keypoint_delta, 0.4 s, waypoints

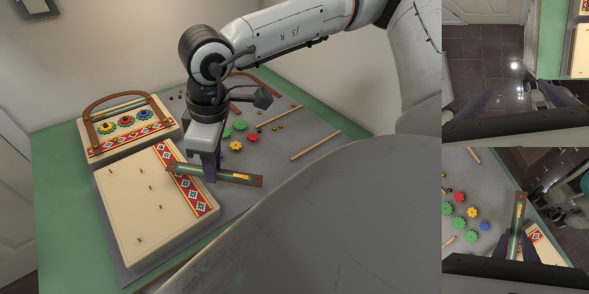R -17 386 274, 1 100 0, -21 0 -98, 29. L -430 242 -44, 0 100 0, 75 0 66, 128. Base. Head -41 48. Camera 489, 0 75 67, 100 0 0

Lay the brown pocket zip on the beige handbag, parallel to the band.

R386498468511501482485501516 L500500500500500500500501500 B500500500 E500500
